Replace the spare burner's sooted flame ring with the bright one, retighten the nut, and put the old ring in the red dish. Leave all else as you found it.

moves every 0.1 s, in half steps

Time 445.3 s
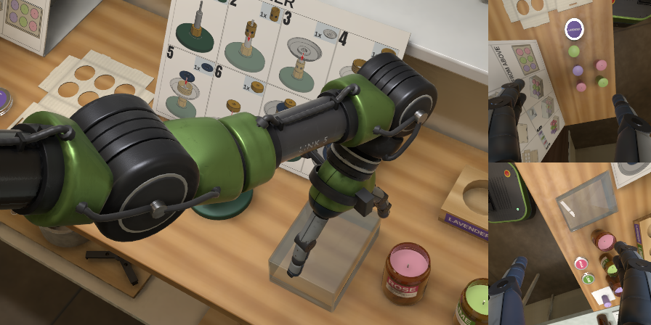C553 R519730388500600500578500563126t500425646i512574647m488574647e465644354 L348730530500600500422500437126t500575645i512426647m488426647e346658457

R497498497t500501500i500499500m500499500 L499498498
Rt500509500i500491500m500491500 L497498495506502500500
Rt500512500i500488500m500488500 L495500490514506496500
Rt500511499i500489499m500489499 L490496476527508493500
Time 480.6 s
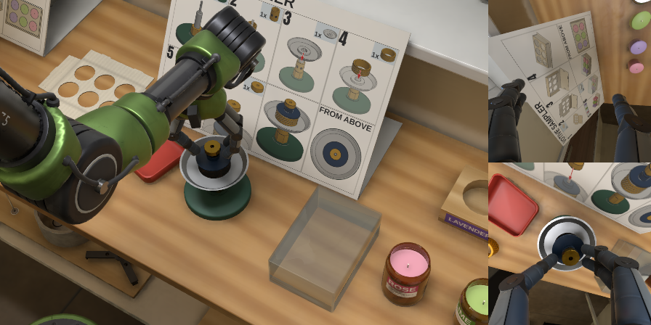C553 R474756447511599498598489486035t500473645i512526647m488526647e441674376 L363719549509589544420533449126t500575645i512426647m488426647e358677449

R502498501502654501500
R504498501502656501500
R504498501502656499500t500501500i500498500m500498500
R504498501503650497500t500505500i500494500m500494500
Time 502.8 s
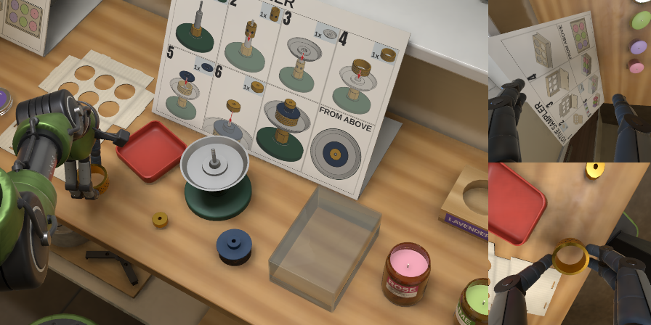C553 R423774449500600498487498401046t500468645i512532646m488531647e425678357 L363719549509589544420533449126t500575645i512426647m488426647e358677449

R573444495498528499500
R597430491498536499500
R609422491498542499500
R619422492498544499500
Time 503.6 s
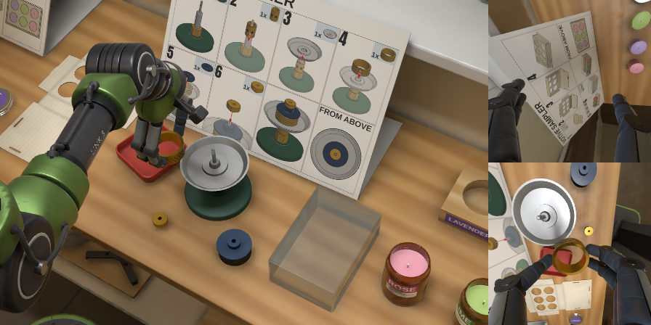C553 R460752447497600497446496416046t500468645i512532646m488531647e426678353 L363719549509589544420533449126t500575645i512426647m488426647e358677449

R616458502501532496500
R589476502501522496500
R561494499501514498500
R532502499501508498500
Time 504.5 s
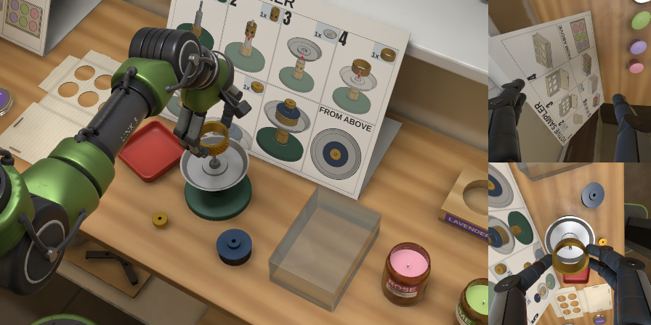C553 R475749448499600498434498425046t500468645i512532646m488531647e428678359 L363719549509589544420533449126t500575645i512426647m488426647e358677449

R499524498
R499534498
R499538498
R499540498
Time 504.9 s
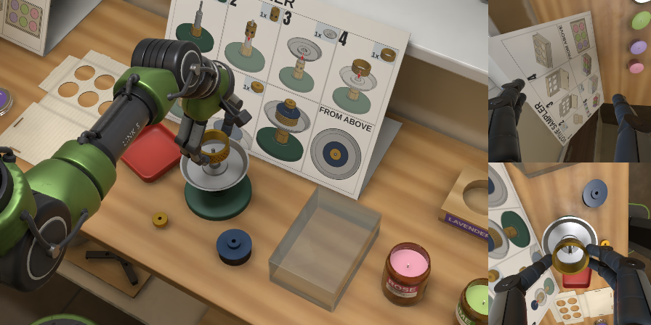C553 R475755448499600498434498425046t500468645i512532646m488531647e429678359 L363719549509589544420533449126t500575645i512426647m488426647e358677449

R499540498
R501536498
R499532498
R501526498
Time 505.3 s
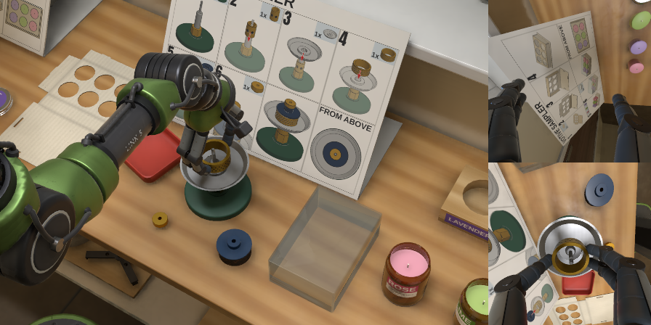C553 R475761448499600498434497425046t500468645i512532646m488531647e430678361 L363719549509589544420533449126t500575645i512426647m488426647e358677449

R499522498
R501516498
R499510498
hold
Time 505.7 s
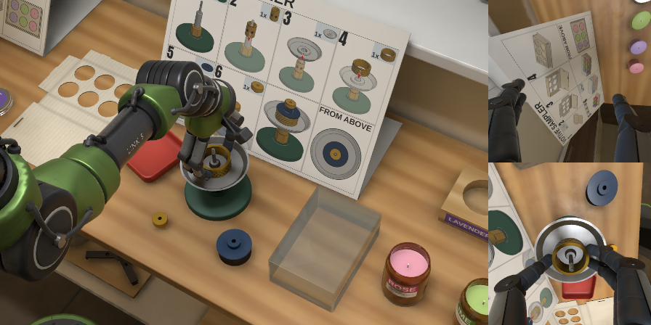C553 R475764448499600498434498425046t500468645i512532646m488531647e430677362 L363719549509589544420533449126t500575645i512426647m488426647e358677449

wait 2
R501500498t500510498i500492498m500492498
Rt500503500i500497500m500497500
Rt500499500i500501500m500501500
Rt500498500i500502500m500502500
Rt500497500i500503500m500503500
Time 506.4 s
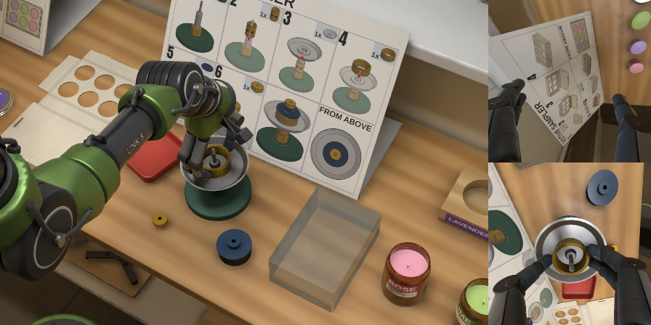C553 R475764448499600498434498425050t500466645i512534647m488534647e430677362 L363719549509589544420533449126t500575645i512426647m488426647e358677449

Rt500496500i500504500m500504500
hold
Rt500497500i500502500
R499496498
R499486498
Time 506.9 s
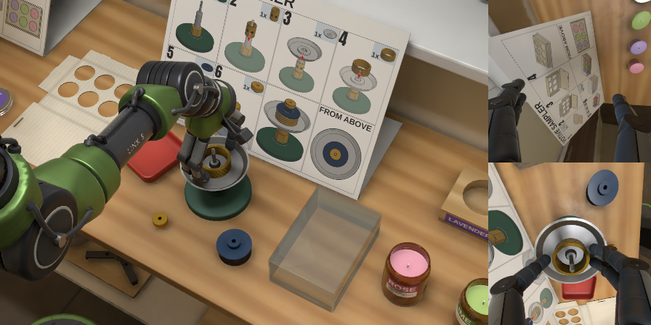C553 R475764448499600498434498425058t500462645i512537647m488537647e430677362 L363719549509589544420533449126t500575645i512426647m488426647e358677449

R499470498
R499444498
R500424494
R506432479500504500500
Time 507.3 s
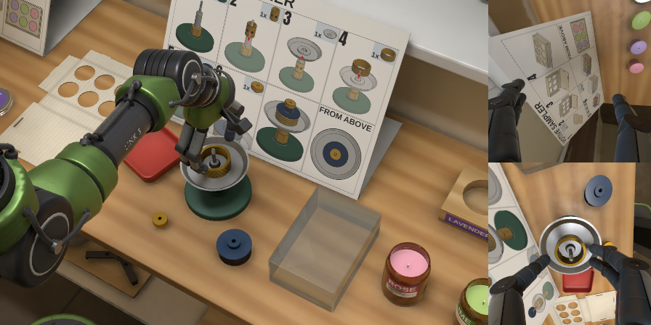C553 R475757448499600498434498425058t500462645i512537647m488537647e429678360 L363719549509589544420533449126t500575645i512426647m488426647e358677449

R515458457502508499500t500496500i500504500m500504500
R529498425502514499500
R538530401503518497500i500503500
R538556386501522498500
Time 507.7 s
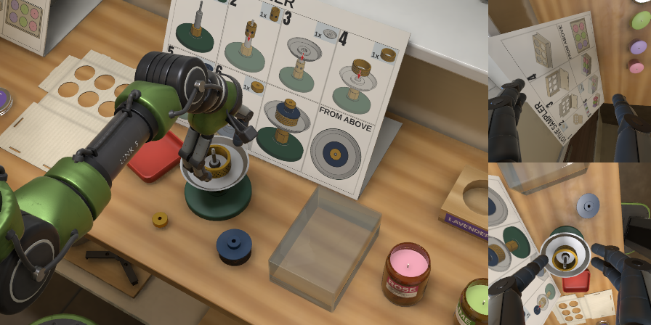C553 R479753438499600500430499429065t500458645i512540647m488540647e426678353 L363719549509589544420533449126t500575645i512426647m488426647e358677449

R531572384498520499500
R515584400498516501500
R503588421
R494576450
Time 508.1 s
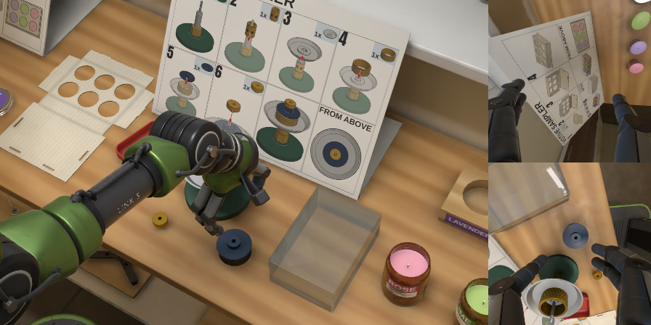C553 R483766421498600499423498436065t500458645i512541647m488541647e422678347 L363719549509589544420533449126t500575645i512426647m488426647e358677449

R495556474500502500500
R497530489
R499514496
hold
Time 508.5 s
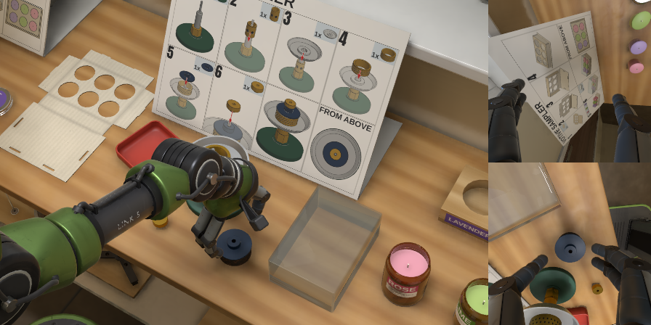C553 R482774418498600499422498437065t500458645i512541647m488541647e422678348 L363719549509589544420533449126t500575645i512426647m488426647e358677449

hold
hold
R498508499
R500518500
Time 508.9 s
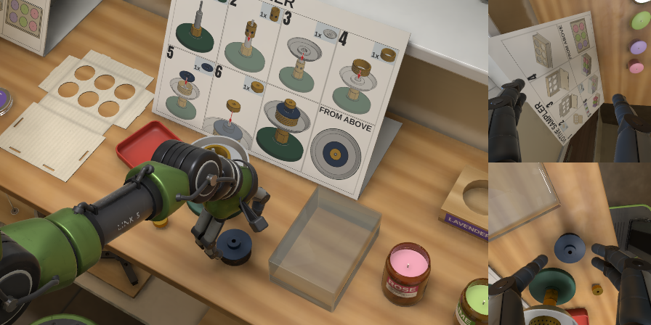C553 R482775418498600499422498437065t500458645i512541647m488541647e422678348 L363719549509589544420533449126t500575645i512426647m488426647e358677449

R500526500
R501528498
R499526498
R499522498500500500500
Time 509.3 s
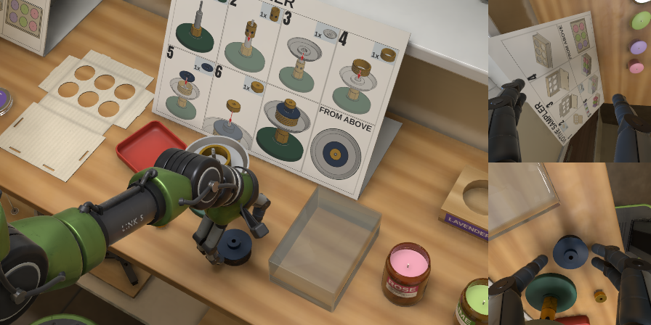C553 R482779418498600499422498437065t500458645i512541647m488541647e424678350 L363719549509589544420533449126t500575645i512426647m488426647e358677449

R499516498
R501512498
hold
hold
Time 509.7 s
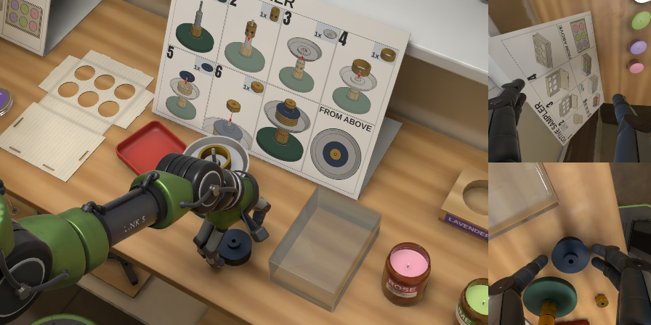C553 R482781418498600499422498437065t500458645i512541647m488541647e425678351 L363719549509589544420533449126t500575645i512426647m488426647e358677449

hold
Rt500504500i500496500m500496500
Rt500511500i500489500m500489500
Rt500504500i500497500m500497500
Rt500502500i500498500m500498500
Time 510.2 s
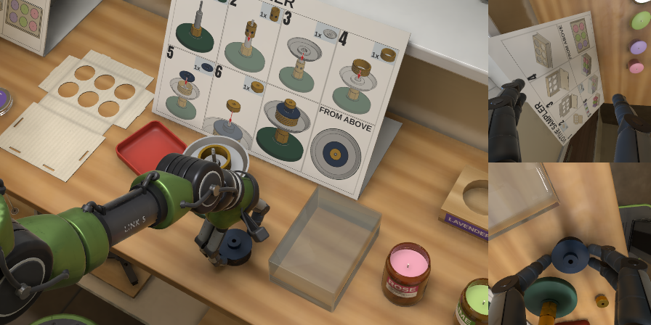C553 R482781418498600499422498437053t500465645i512535647m488535647e425678351 L363719549509589544420533449126t500575645i512426647m488426647e358677449

Rt500502500i500499500m500499500
Rt500506499i500495499m500495499
R498498499t500506499m500495499
R498492499t500506499i500495499m500495499
R498486499
R499476498
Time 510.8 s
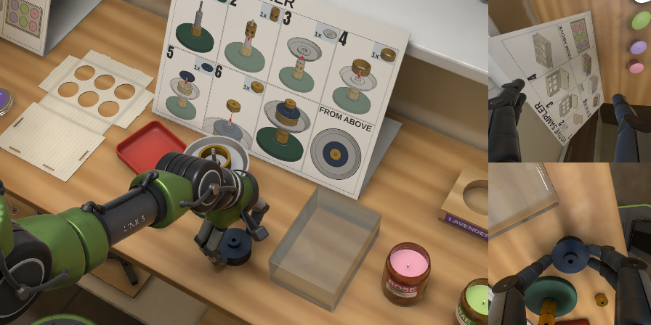C553 R482781418498600499422498437051t500466645i512534646m488534646e424678351 L363719549509589544420533449126t500575645i512426647m488426647e358677449

R499472498
R499470498
R501476498
R500484500
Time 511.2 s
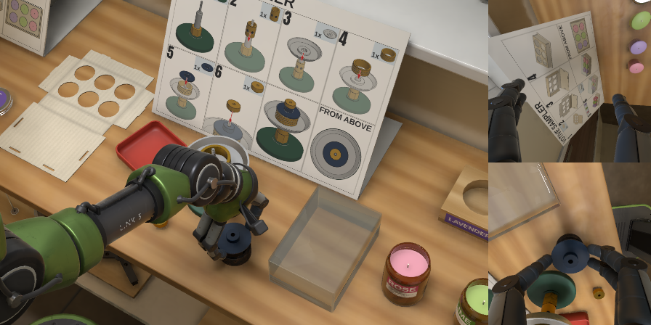C553 R482776418498600499422498437051t500466645i512534646m488534646e423678349 L363719549509589544420533449126t500575645i512426647m488426647e358677449

R501492498
hold
hold
hold
R499484498
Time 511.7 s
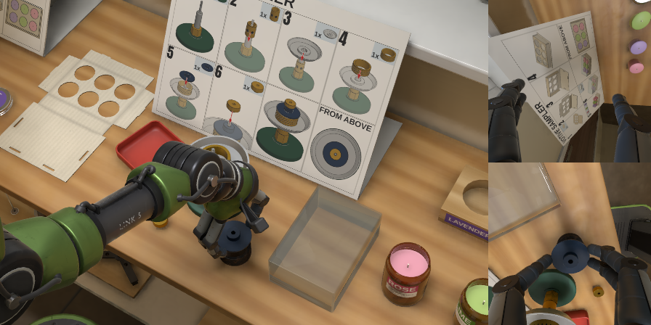C553 R482775418498600499422498437051t500466645i512534646m488534646e422678348 L363719549509589544420533449126t500575645i512426647m488426647e358677449

R498464501
R494430513
R486404531
R477398568500502500500
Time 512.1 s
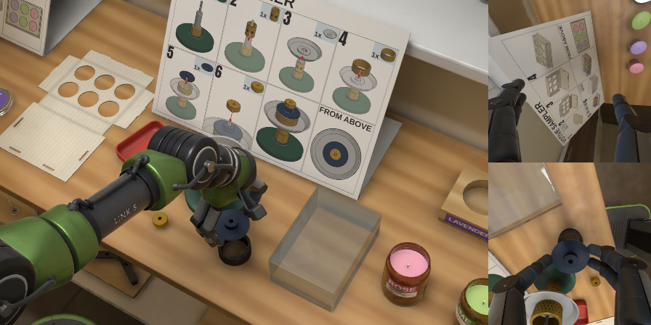C553 R482766420499600499422498437051t500466645i512534646m488534646e421678346 L363719549509589544420533449126t500575645i512426647m488426647e358677449

R468412601
R469432624
R472452627
R482474603499498502500
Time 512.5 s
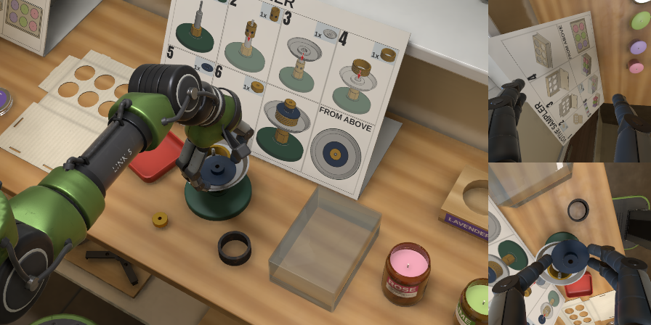C553 R477754438499600499422498438051t500466645i512534646m488534646e426678353 L363719549509589544420533449126t500575645i512426647m488426647e358677449

R488492569
R492500533
hold
R499498502
